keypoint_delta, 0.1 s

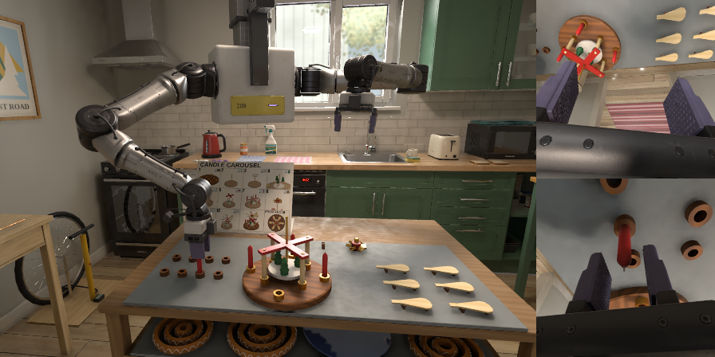R -201 408 823, 0 100 0, 12 0 99, 36. L 260 73 947, -7 99 -8, 90 3 -43, 90. Base. Camera 1360, 0 23 97, 100 1 0

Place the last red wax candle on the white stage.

R500517500 L500500500
